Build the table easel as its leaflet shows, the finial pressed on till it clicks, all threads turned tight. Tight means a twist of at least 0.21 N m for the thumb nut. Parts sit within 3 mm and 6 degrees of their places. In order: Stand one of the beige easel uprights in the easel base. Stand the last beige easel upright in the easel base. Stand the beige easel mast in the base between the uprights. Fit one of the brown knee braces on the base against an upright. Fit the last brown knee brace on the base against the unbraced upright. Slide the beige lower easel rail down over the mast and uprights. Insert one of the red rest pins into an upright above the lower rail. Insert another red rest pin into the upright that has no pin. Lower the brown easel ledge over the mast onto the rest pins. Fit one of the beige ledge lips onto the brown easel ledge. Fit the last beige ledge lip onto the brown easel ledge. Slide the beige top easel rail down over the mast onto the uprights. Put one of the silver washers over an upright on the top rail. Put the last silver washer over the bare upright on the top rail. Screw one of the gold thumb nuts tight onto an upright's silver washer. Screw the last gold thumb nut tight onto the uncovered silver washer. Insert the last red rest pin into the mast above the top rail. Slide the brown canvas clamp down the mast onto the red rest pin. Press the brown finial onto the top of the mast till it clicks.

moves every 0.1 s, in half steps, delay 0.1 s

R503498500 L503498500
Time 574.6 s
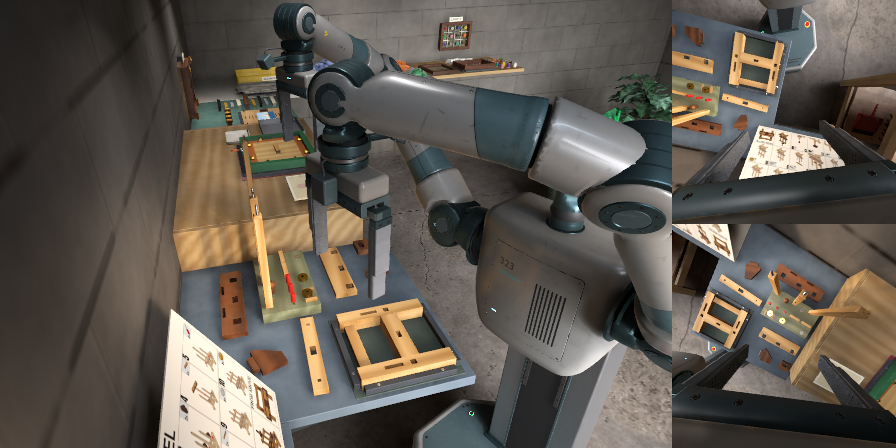C531 R482596496500600500441500581128e533569551 L505605386500600500559500419128e584555357

R503496500 L504496498
R503488500e497492500 L504490498e496494502
R504478498e497480500 L503480500e496482502
R504466498e497468500 L503466500e496468502
R504456498e497458500 L504456501e496458502
R503444500e497450497 L506444500e496452502
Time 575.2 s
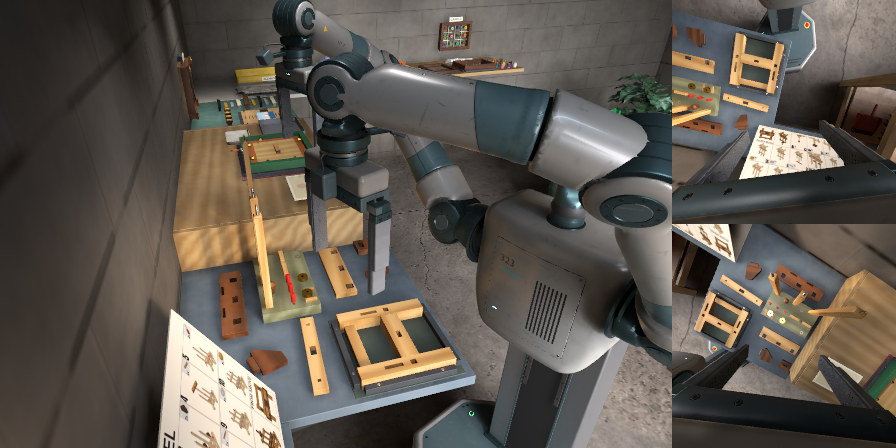C531 R482592496500600500441500581128e533565551 L505601386500600500559500419128e584550357

R503434500e498442496 L504436498e494450506
R503432500e498440493 L504432498e494448506
R504436498e498442496 L503436500e494448506
R504442498e499446499 L503442500e494448503
R504444498e497446500 L503444500e496448502
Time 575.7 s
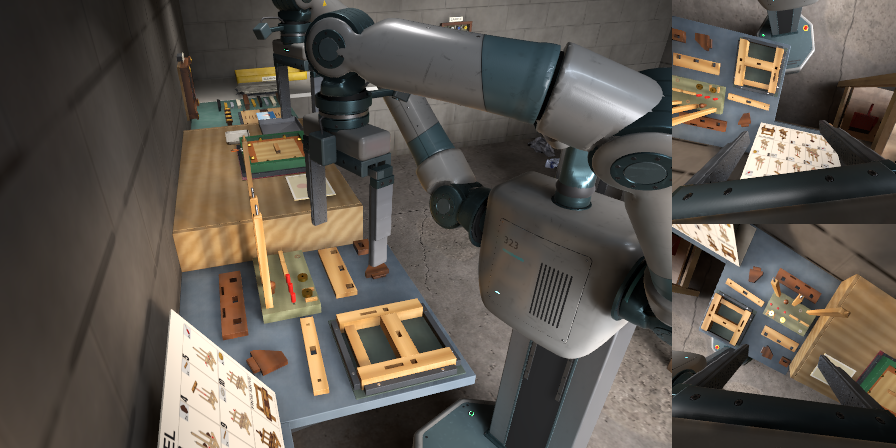C531 R482579496500600500441500581128e533552550 L505588386500600500559500419128e584539357

R503444500e497446500 L503444500e496448502
R503442500e497446500 L504444498e496448502
R503444500e497448500 L504446498e496448502
R506444500e497446500 L504444498e496448502
R504442498e497446500 L503442500e494448503
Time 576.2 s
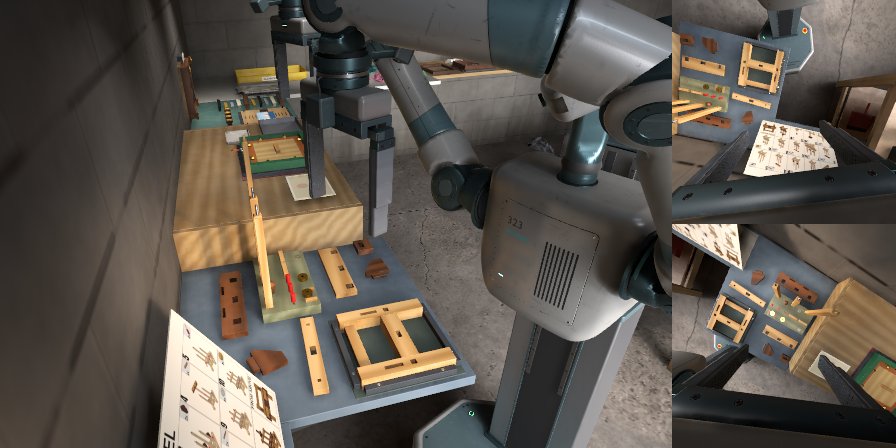C531 R482568496500600500441500581128e533541550 L505577386500600500559500419128e584527357

R504440498e497444497 L503440500e494448503
R504442498e496446499 L504444501e496448502
R504444498e497446500 L506444500e496448502
R503444500e497446500 L504444498e496448502
R503444500e497446500 L504444498e496448502
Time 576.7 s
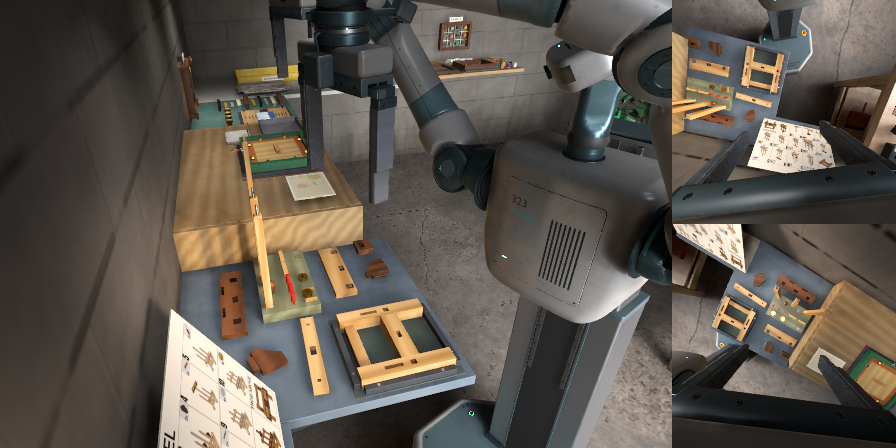C531 R482555496500600500441500581128e533529550 L505564386500600500559500419128e584515357

R504444501e497446500 L504446498e496448502
R506444500e497446500 L503444500e496448502
R504440498e496444499 L503442500e494448503
R504442498e496446499 L503442500e494446503
R504442498e496446499 L506444500e496446502
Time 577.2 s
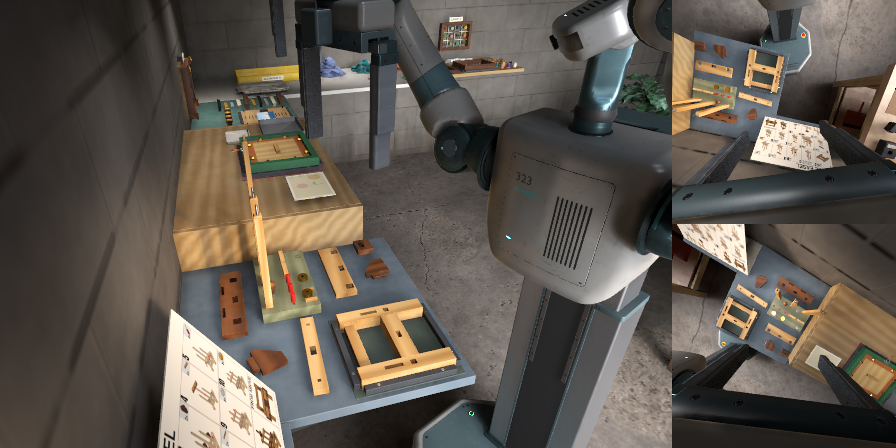C531 R482545496500600500441500581128e533517550 L505554386500600500559500419128e584504357

R504444498e497446500 L506444500e496448502
R503448500e497448500 L504448498e497448500
R504456501e496454504 L504456498e496450499
R504468501e496466504 L504468498e496462499
R504480498 Le494478500
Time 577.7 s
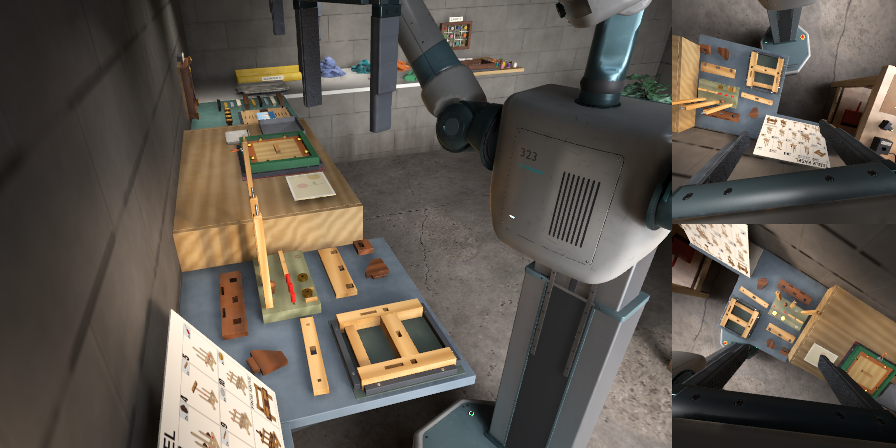C531 R482534496500600500441500581128e533507551 L505543386500600500559500419128e584493357

R504490498
hold
L504496498
hold
hold
hold
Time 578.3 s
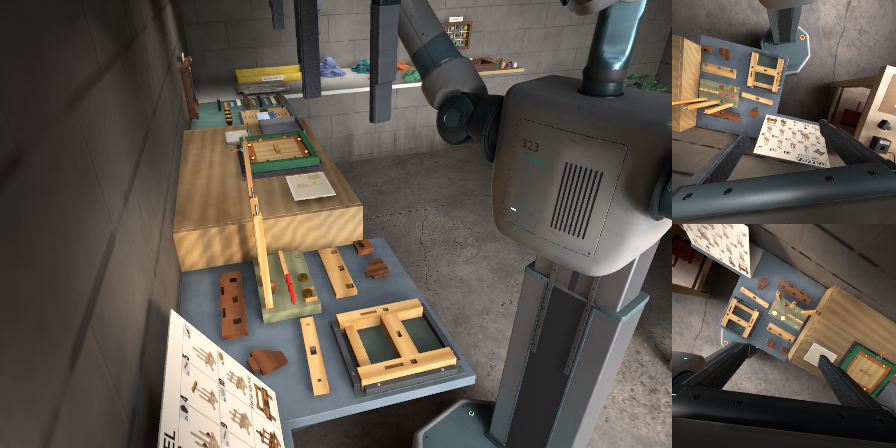C531 R482533496500600500441500581128e533506551 L505542386500600500559500419128e584491356

B499499499
B496494490
B491484474
B485474458
B480466445
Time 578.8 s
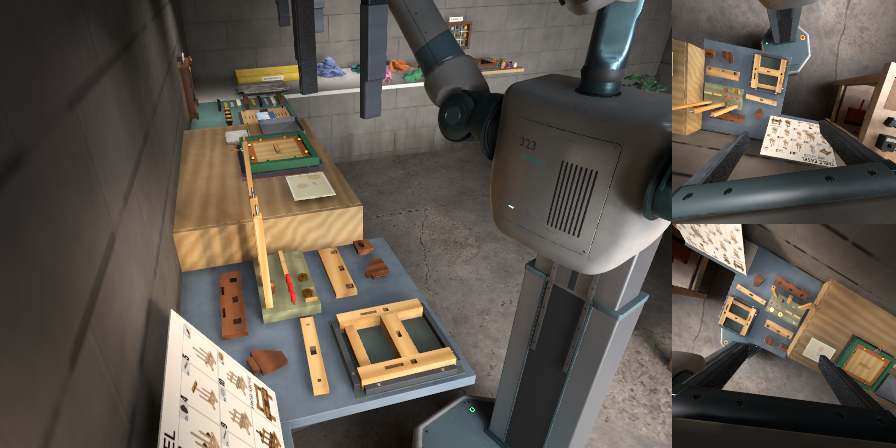C531 R486532510500600501447499585128e540506564 L501542398500600501553501415128e578491367

B476460436
L503496511 B474458432
B475460435
B478465441
B483472452
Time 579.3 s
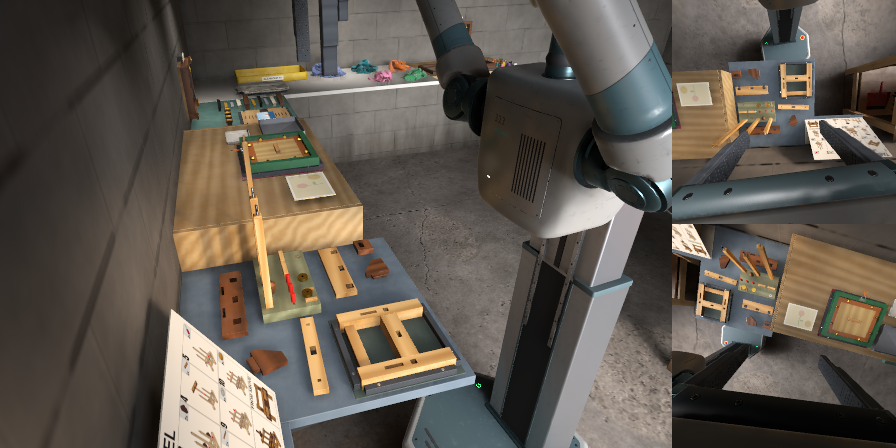C531 R506533570500600499468501595128e571506605 L494542458500600499532499405128e561491404

B489481467
B495491484
hold
hold
hold
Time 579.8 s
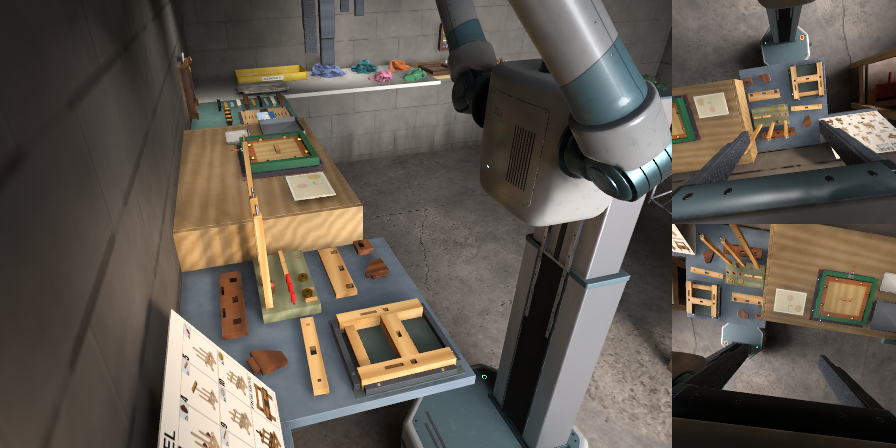C531 R512533580500600500474500597128e580505613 L494542468500600500526500403128e557492413

hold
hold
R504502507500504503460 L507498504
R500502503500510506460
R494506503502520510460
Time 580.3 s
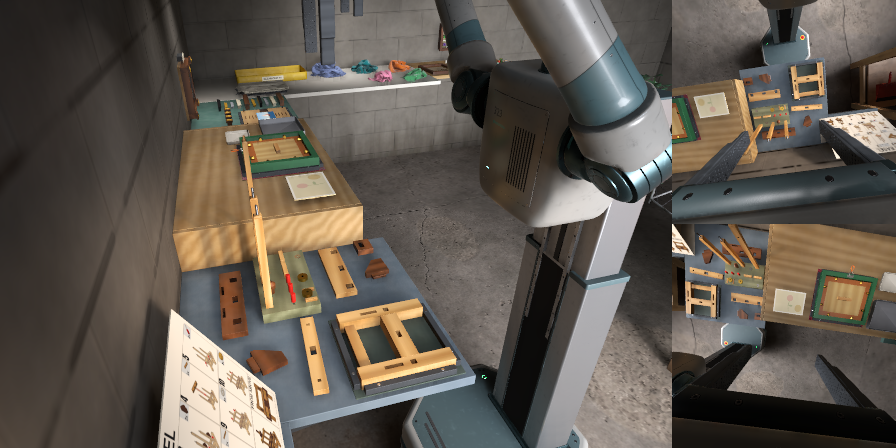C531 R513533582499600500476500597088e580506614 L495542470500600500526500403128e557491414

R495508509502528513472
R493514516502534518500
R493516524502540521500
R494518527501542523500
R492518528498542523500
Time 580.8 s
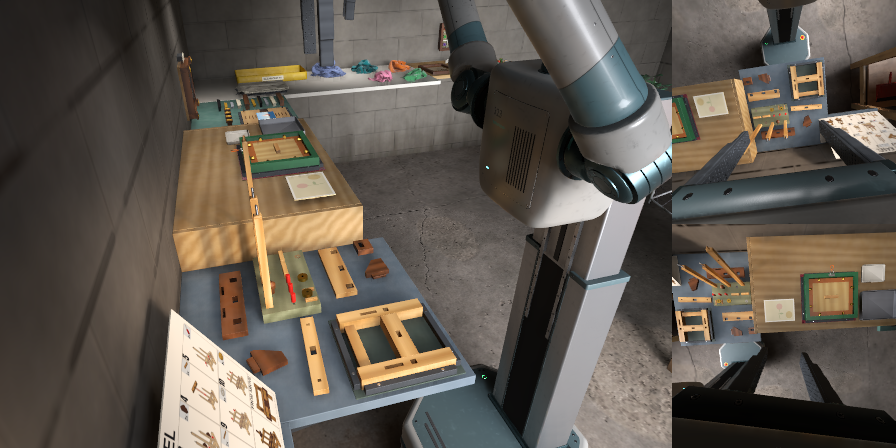C531 R510537585487599503501497600060e586510617 L494542469500600500526500403128e557491414

R492518526498542523500e540520516 L503498497
R491518524495542523500e555506506
R492520523493542524500e557508504
R494520527491540524500e551520513
R494524527489540523500
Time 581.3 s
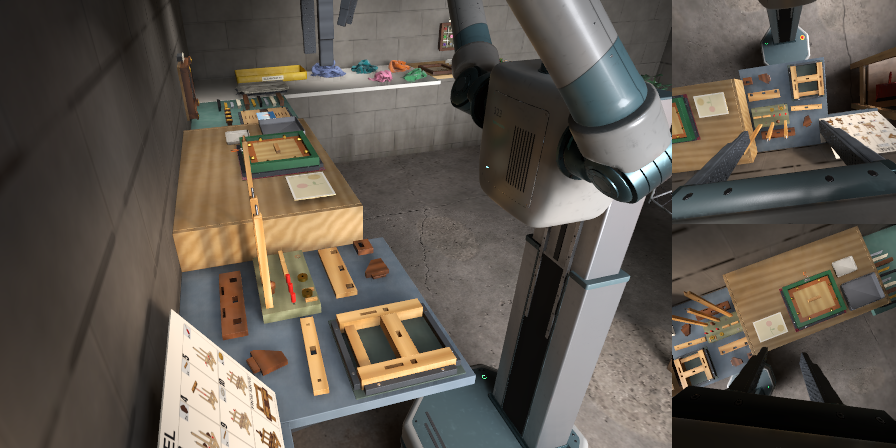C531 R508541591472596505531504595060e597513620 L494542469500600500526500403128e557492414

R495526528486538523500
R495530526484538523500
R495532523481536523500
R495536520478536523500
R496538516475534520500
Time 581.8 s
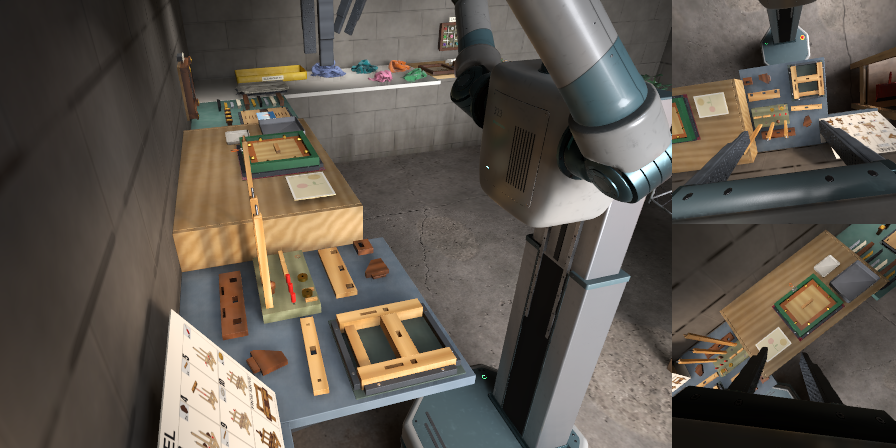C531 R506548597457590503553523581060e605524626 L494542469500600500526500403128e557492414

R499544513471532519500
R499548510466528518500
R499554504465524516500e537580527
R499556499461520515500e539580523
R498560490458516512500e539576518
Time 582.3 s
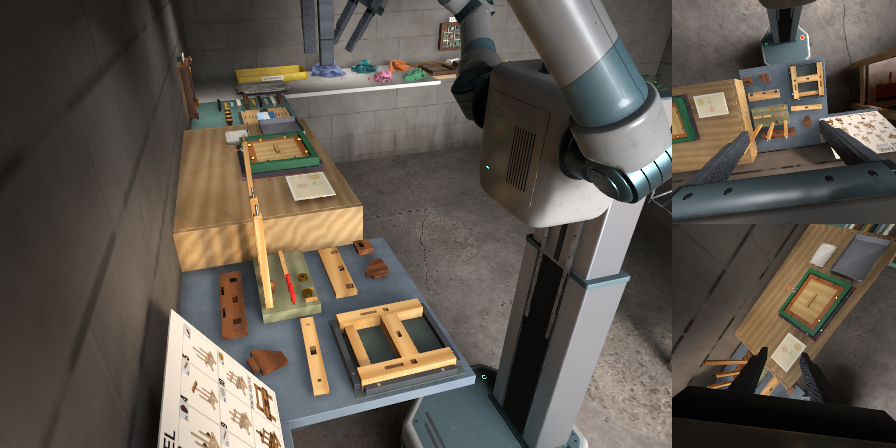C531 R505559599446584491564548561060e613540632 L494542469500600500526500403128e557491414

R497560483455512509500e534578516
R497560477455506507500
R495558473453502505500
R492556470453498505500
R491552466453494505500
